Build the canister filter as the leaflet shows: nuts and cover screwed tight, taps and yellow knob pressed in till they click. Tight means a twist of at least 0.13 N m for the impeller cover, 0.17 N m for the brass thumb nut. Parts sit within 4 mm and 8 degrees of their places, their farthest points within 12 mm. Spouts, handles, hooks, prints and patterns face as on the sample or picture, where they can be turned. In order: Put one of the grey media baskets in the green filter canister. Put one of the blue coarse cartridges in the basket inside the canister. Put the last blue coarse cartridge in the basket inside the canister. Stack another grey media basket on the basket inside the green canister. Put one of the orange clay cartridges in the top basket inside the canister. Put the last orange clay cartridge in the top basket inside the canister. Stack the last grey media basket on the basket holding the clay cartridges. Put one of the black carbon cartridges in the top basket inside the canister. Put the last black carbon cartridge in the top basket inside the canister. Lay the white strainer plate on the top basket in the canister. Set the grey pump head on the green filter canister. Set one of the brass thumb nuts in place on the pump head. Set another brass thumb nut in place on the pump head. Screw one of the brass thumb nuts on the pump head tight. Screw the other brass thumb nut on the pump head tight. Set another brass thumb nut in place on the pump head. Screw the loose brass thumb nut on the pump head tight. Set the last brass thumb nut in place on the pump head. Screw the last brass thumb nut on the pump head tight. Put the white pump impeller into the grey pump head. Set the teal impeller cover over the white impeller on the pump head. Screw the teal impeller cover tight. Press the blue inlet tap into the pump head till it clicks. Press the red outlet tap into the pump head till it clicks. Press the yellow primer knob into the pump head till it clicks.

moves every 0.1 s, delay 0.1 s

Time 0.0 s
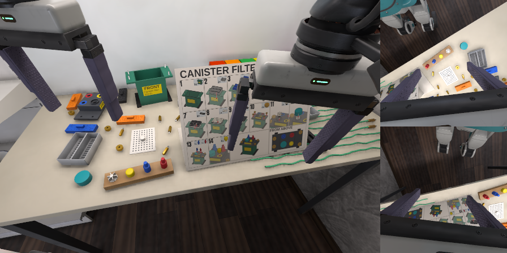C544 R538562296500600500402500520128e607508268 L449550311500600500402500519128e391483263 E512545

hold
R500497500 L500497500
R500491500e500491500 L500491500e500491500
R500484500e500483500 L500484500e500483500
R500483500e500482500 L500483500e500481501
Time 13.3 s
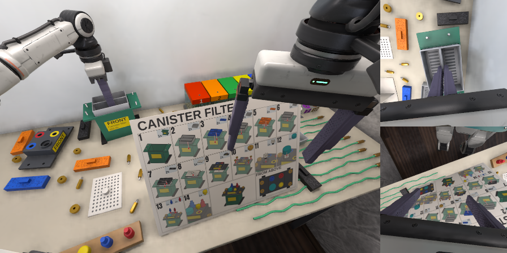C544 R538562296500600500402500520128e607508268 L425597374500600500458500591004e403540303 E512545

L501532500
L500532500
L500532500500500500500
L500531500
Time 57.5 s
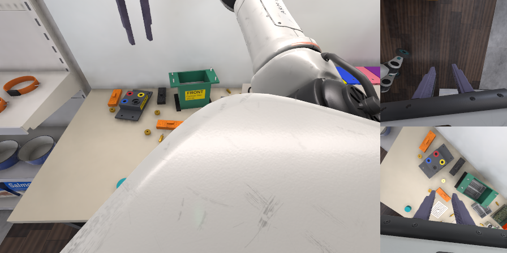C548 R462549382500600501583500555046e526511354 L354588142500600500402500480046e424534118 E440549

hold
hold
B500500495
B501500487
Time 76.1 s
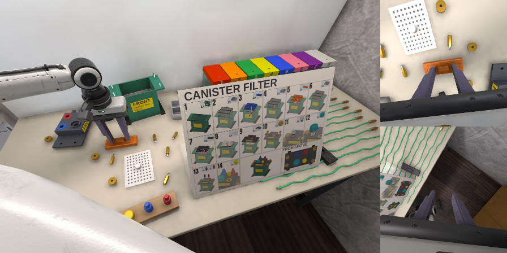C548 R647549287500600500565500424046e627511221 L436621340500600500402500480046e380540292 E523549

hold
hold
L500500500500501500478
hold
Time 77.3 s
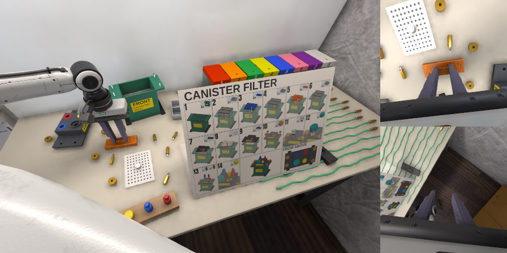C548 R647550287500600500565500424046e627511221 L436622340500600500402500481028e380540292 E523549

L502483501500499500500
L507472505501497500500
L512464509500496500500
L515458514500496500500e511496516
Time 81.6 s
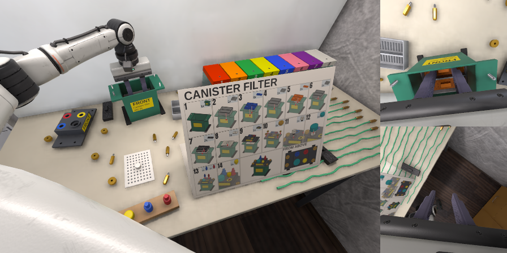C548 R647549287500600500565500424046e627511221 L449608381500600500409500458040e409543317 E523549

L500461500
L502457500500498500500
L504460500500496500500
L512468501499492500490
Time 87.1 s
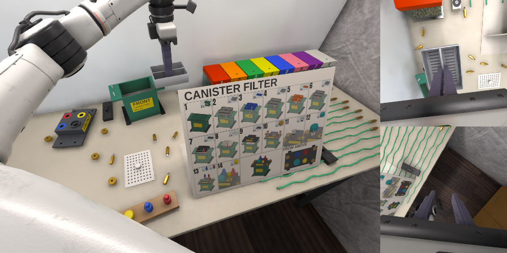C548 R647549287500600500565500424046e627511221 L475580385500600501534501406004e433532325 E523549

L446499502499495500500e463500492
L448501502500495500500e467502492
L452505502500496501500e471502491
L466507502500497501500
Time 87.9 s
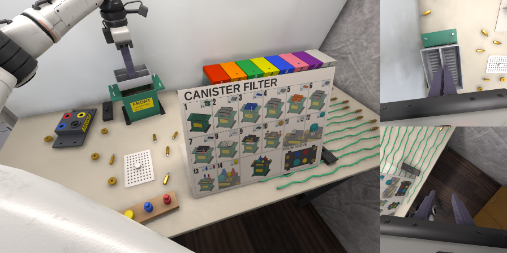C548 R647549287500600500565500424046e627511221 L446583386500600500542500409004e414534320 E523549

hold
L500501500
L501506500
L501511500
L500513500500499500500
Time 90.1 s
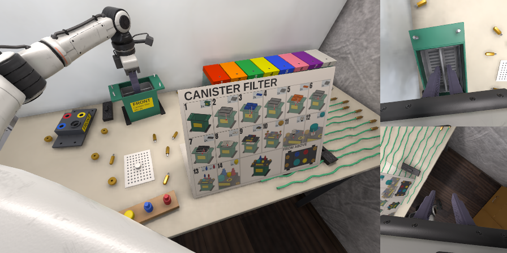C548 R647549287500600500565500424046e627511221 L446604386500600500543500410019e413543319 E523549

L500480500
L500470500
L498464500500500500527e501481502
L488466499500501500500e496482500
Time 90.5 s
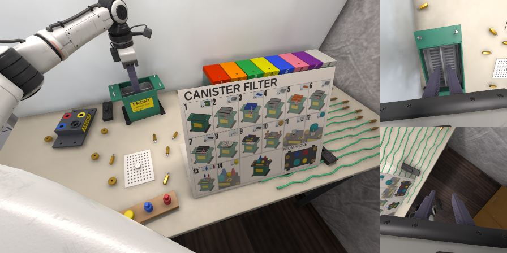C548 R647549287500600500565500424046e627511221 L446593386500600500543500410019e413537320 E523549

L474472498500502500500
L462482497
L455490497500502500500
L452497497
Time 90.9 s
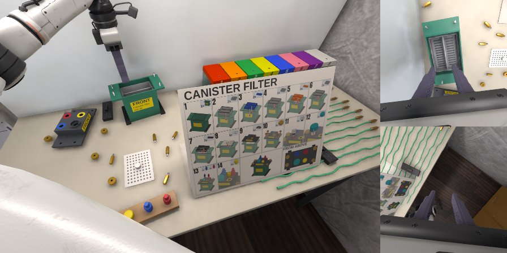C548 R647549287500600500565500424046e627511221 L433582385500600500541500409046e406534316 E523549

L452503497500502500500
L457516497500502500500
L464528498500502501500
L475538499500502501500
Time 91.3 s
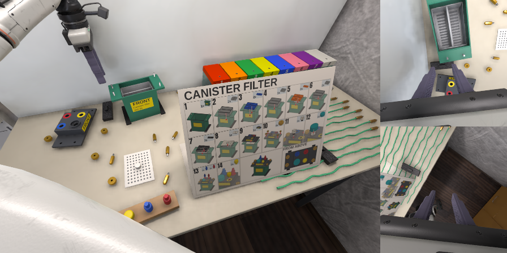C548 R647549287500600500565500424046e627511221 L414587383500600501538500408046e397536311 E523549

L485544500500502500500
L493546500500502500500e496511496
L496542500500502500500
L498531500
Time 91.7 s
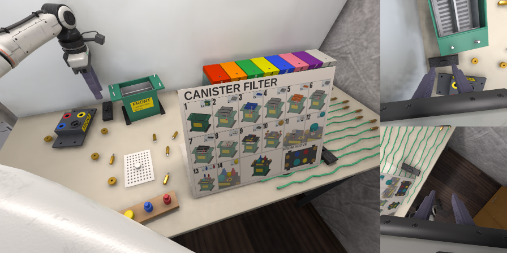C548 R647549287500600500565500424046e627511221 L408606383500600500535500406046e396542309 E523549

L500520500500501500500
L500509500
hold
hold
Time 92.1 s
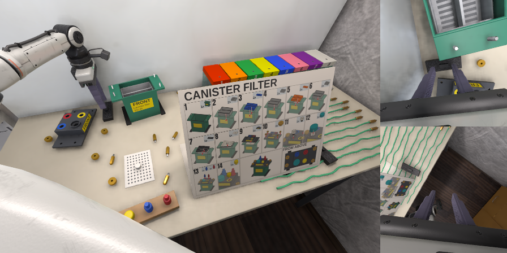C548 R647550287500600500565500424046e627511221 L407614383500600500534500406046e396544309 E523549

hold
hold
L500506500
L500512500
L501514500
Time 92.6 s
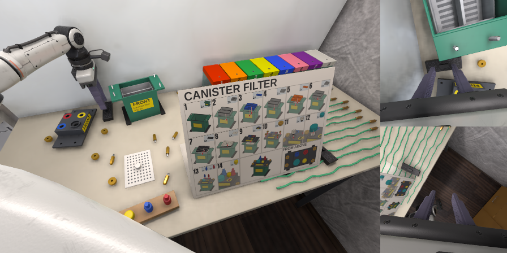C548 R647549287500600500565500424046e627511221 L407616383500600500534500406046e396545309 E523549

L501513499
L500511500
L500509500
L500505500
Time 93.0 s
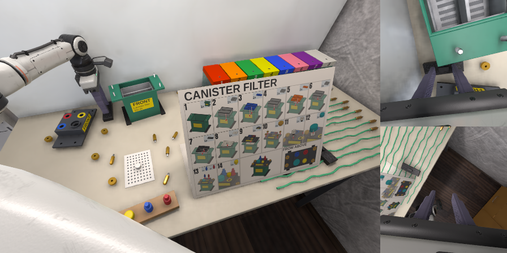C548 R647549287500600500565500424046e627511221 L407621383500600500534500406046e397546309 E523549

hold
hold
L500500500500500500478
hold
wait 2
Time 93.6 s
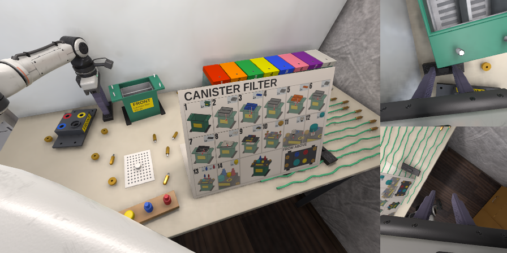C548 R647549287500600500565500424046e627511221 L407622383500600500534500406031e397547309 E523549

hold
hold
L500500500500500500494
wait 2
R499506509502501500500 L500492500500501500500
R497513518503502499500 L500483499500503500500
R493522524503503499500 L498473498500508500500
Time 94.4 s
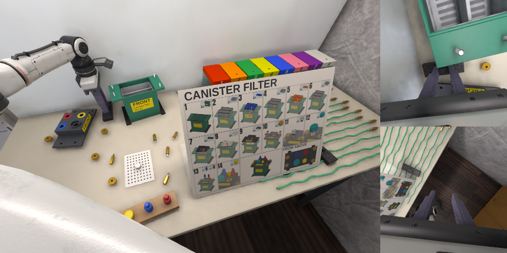C548 R647551290500600502565501424046e627512222 L407619383500600500533500406028e396545308 E523549

R488530525502504500500 L498466497500514500500
R483536521499505501500 L498462497500517500500
R479540518496505501500 L498462497500518500500
R480541520497505501500 L498463498500518500500
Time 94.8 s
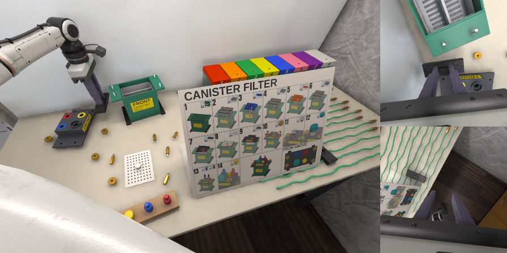C548 R641565300501600502559501420046e627517228 L407604382500600501512501401028e393541307 E523549

R482539525499505501500 L498464499500518500500
R483539527500506500500 L500465500500518500500e503486505
R483539527501506500500 L502467501499518500500e506486506
R484538527501505500500 L504469503499518500500e509489506
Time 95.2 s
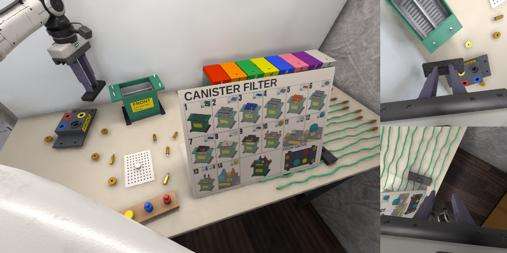C548 R632583311500600499552499415046e624523238 L406588381500600501484501401028e395535308 E523549

R484538528501505500500 L508473504500517500500e511490509
R483538529500505500500 L517482506500517501500e513491509
R483538528500505500500 L524490507500518501500
R483536527501505500500 L528496508500518500500
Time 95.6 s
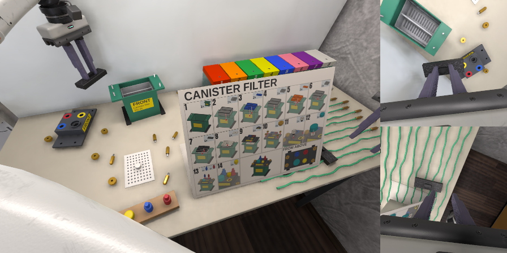C548 R625600323499600499545499411046e617530251 L412578383500600500458500409028e400531313 E523549

R485533525501505499500 L530500508500518500500
R489525519501504499500 L531502507500518500500
R493516512 L531502507500517500500
R497507505501501500500 L530501507500517499500
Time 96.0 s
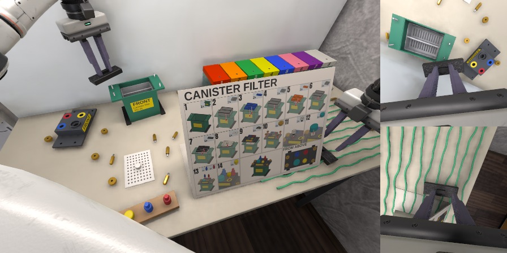C548 R619613332500600499539500408046e609536259 L425579387499600500434500425028e408531317 E523549

L530501506501518499500
L531503506501518500500
L530504506500517500500
L523506505500515500500
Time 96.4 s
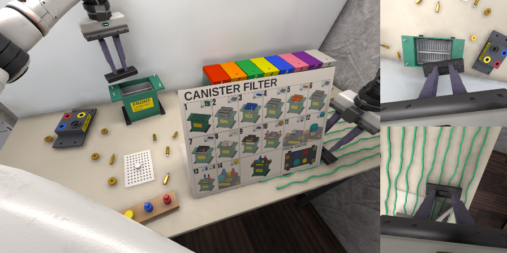C548 R618614333500600500539500408046e609537259 L438580390500600501416500445028e416531321 E523549

L516507504500511500500
L508505502500506500500
hold
hold
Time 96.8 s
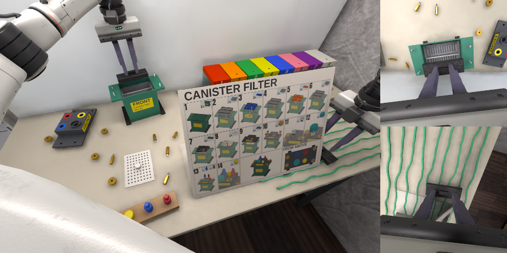C548 R618614333500600500539500408046e609537259 L444582391500600500409500458028e419532322 E523549

hold
hold
L500511500
L499523500
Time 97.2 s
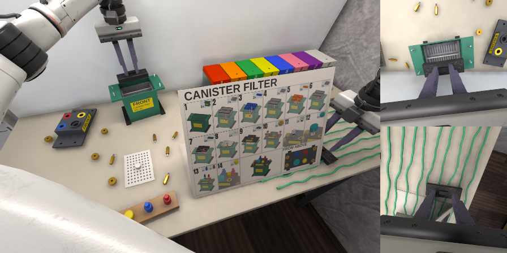C548 R618614333500600500539500408046e609537259 L444582391500600500410500457028e419533322 E523549

L499525500
L500521500
L501517500
L500514500
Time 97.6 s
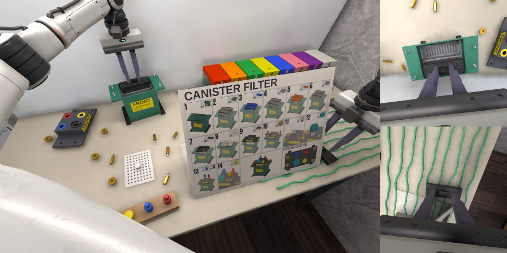C548 R618614333500600500539500408046e609537259 L444594391500600500410500457028e418537321 E523549

L499514500e498502500
L500516500
L500513500
L500510500
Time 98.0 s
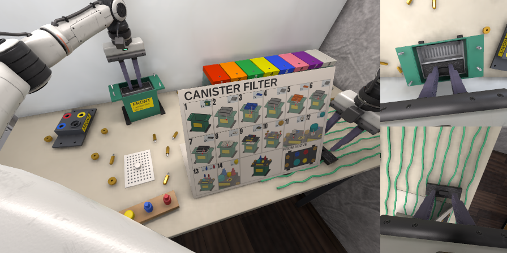C548 R618614333500600500539500408046e609537259 L444600391500600500410500457028e417539321 E523549

hold
L500501500
hold
hold
R501506501 L500500500500500500512
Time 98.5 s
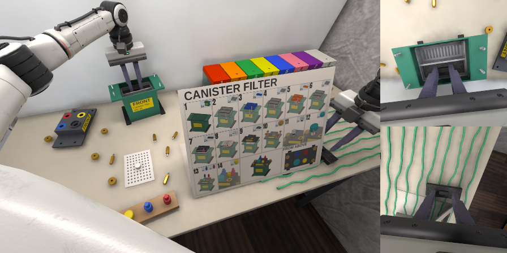C548 R618614333500600500539500408046e609537259 L444601391500600500410500457028e417540321 E523549

R502512501499500500500
R502515501
R502513501
R501511500
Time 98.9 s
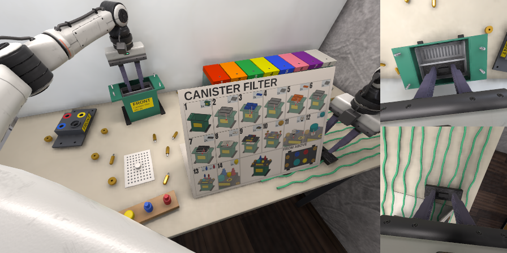C548 R619619333500600499539499408046e607540261 L444601391500600500410500457040e417540321 E523549

R500509500500500500478 L500499500
R500505500 L500493500
L500484500
L500475500
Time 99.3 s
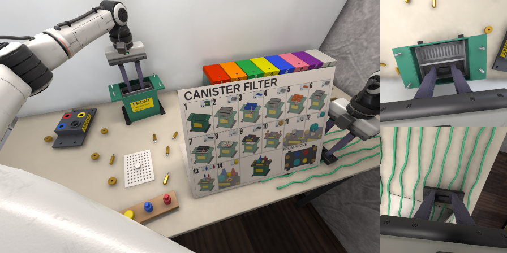C548 R619622333500600499539499408046e606541261 L444599391500600500410500457040e417538321 E523549

L500471500
L500477500
L500485500
L500493500
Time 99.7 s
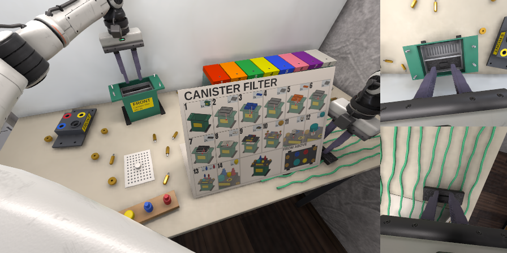C548 R619622333500600499539499408028e606541261 L444589391500600500410500457040e418534322 E523549

R500500500500500500494
hold
hold
R501492500 L500495500
R502482500500499500500 L500489500
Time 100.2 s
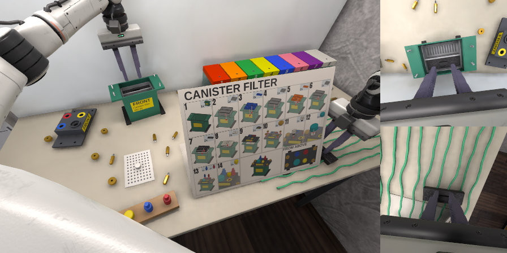C548 R619621333500600499539499408028e606540261 L444587391500600500410500457040e419534322 E523549

R506468500500497500500 L500488500
R510458499500494500500 L500491500
R512451499500493500500 L500495500
R511448498500492500500
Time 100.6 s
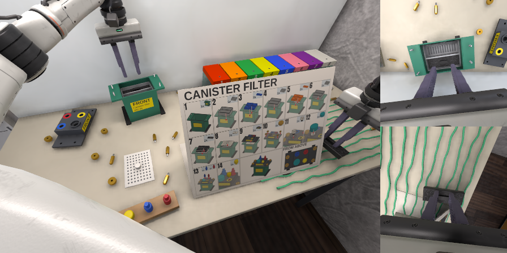C548 R622606333500600500545500411028e608532260 L444583391500600500410500457040e419532322 E523549

R507446498500491500500
R503446498500489500500
R498446498499488500500
R492448499499488500500
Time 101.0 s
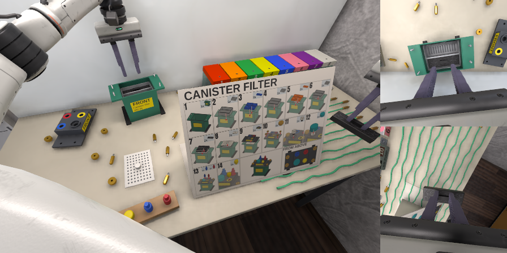C548 R625582332500600500558500418028e606521261 L444583391500600500410500457040e419532322 E523549

R482451502501488499500
R474455506504487499500
R470458513507487499500
R469460516508488499500
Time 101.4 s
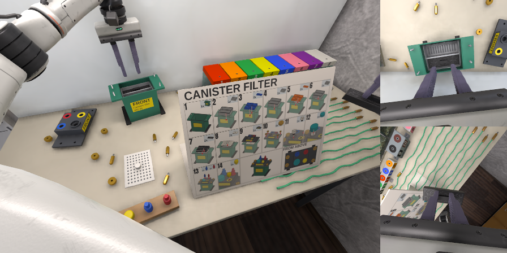C548 R616561334501600504573502431028e603511260 L444583391500600500410500457040e419532322 E523549

R468464502501489499500 L500500500
R468469485494490500500
R475479481493492501500
R483489486494495501500
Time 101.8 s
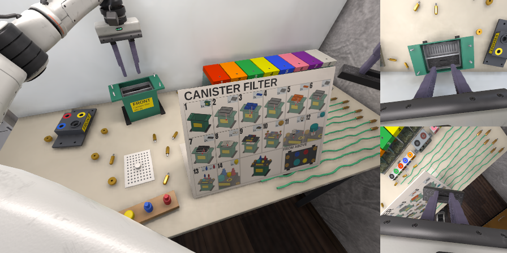C548 R603546333501600504583501444028e599504260 L444583391500600500410500457040e419532322 E523549

R492496493
R498499498499499500500
hold
hold
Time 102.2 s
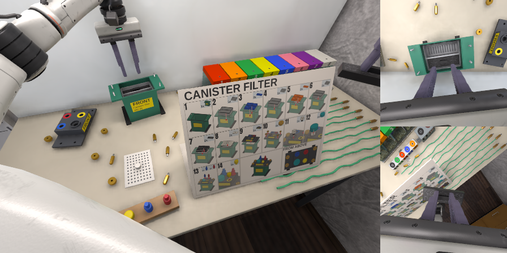C548 R599544330501600500585499447028e598504260 L444583391500600500410500457040e419532322 E523549

R500500500 B500500502
B501500509
B501500519
B501500528
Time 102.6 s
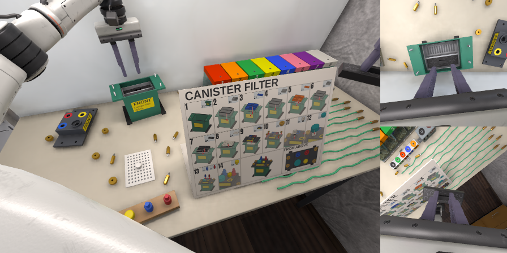C548 R599544330500600500585500447028e597504261 L444582391500600500410500457040e418532321 E523549

R498500501 L498500500 B502500537
B503500546
B503500554
L499501500 B503500560
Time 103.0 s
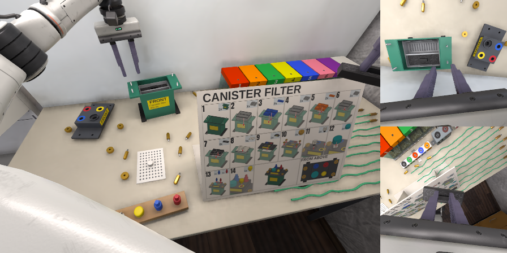C548 R599545330500600500585499447028e597504263 L444582391500600500410500457040e417532320 E523549

R499499500 L499500499 B504500566
B504500571
B504501575
B504501577
